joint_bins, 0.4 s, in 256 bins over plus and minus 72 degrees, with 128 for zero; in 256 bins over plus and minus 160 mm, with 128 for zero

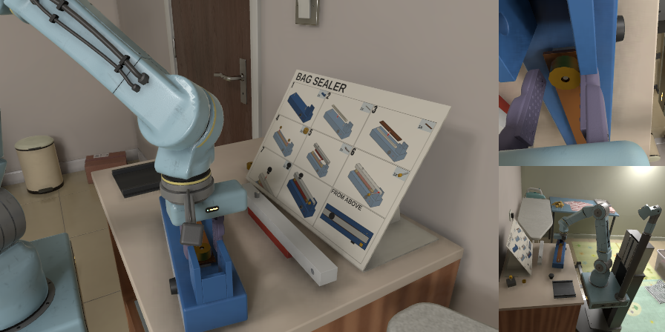R joints 47 12 5 120 -16 58 -142, 345 -259 79, -1 1 -100, -100 9 1, 32. Torso joints 414. Base. Camera 211 -688 398, 43 81 -40, 88 -48 -2

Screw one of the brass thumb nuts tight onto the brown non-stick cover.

122 128 123 129 129 127 163 0 128 128 128 128
